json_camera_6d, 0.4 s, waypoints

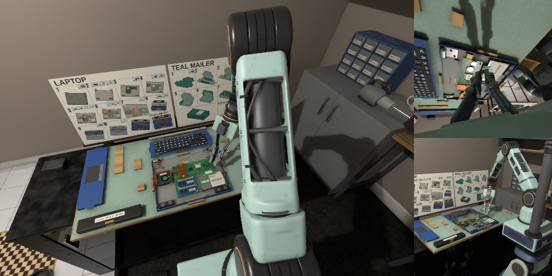R 33 88 757, -30 87 40, 76 47 -44, 10. Base. Camera 685, 0 -69 -72
{"arm": {"position": [0.033, 0.088, 0.757], "rotation": [0.573, -0.171, 0.802, 0.762, 0.471, -0.444], "gripper": 0.010}, "base": [0.000, 0.000, 0.000]}

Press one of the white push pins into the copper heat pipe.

{"arm": {"position": [-0.005, 0.102, 0.744], "rotation": [0.406, -0.541, 0.737, 0.911, 0.300, -0.281], "gripper": 0.007}, "base": [0.000, 0.000, 0.000]}
